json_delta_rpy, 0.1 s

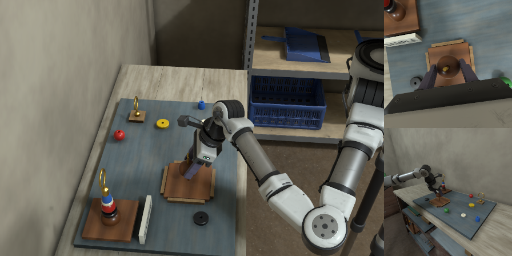R 664 135 93, 43 13 -89, 30 -95 1, 54. Base. Camera 375 946 1045, 24 -69 -68, -95 -32 -1

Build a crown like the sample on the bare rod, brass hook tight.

{"arm": {"position": {"x": 0.1, "y": 0.1, "z": -11.5}, "grip": 0.41}}
